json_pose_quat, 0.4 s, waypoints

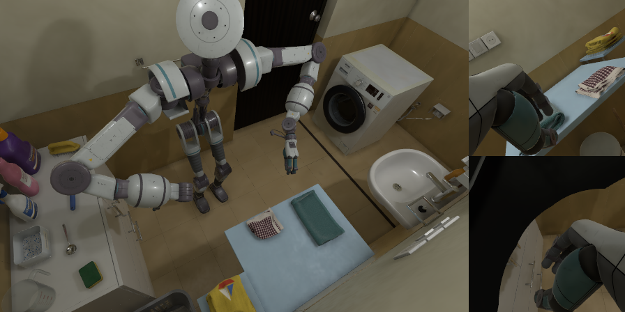R 234 -447 858, 1 -67 -74, -93 26 -25, 40, tips 21 28 153, 30 88 154, 6 88 154. L 466 265 912, 46 -25 -85, -76 39 -52, 24, tips 21 -36 153, 30 -80 154, 6 -81 154. Base. Camera 851 -450 2055, -45 36 -82, 55 83 6
{"right": {"position": [0.234, -0.447, 0.858], "rotation": [0.198, 0.531, -0.768, 0.299], "gripper": 0.040, "thumb": [0.021, 0.028, 0.153], "index": [0.030, 0.088, 0.154], "middle": [0.006, 0.088, 0.154]}, "left": {"position": [0.466, 0.265, 0.912], "rotation": [0.135, -0.501, 0.822, -0.235], "gripper": 0.024, "thumb": [0.021, -0.036, 0.153], "index": [0.030, -0.080, 0.154], "middle": [0.006, -0.081, 0.154]}, "base": [0.000, 0.000, 0.000]}

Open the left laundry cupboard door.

{"right": {"position": [0.154, -0.503, 0.831], "rotation": [0.298, 0.577, -0.722, 0.238]}, "left": {"position": [0.467, 0.265, 0.912], "index": [0.030, -0.081, 0.154]}}
